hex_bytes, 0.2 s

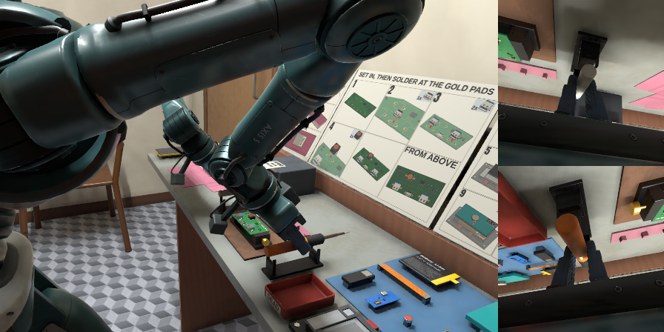R 95 337 591, 55 80 26, -43 0 90, 18. L -22 340 835, 55 79 26, -42 -1 91, 14. Base. Camera 388, 1 32 95, 100 -2 0

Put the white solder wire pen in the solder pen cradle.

81080F828800800800FFF8137FE816800800800FFF800800800
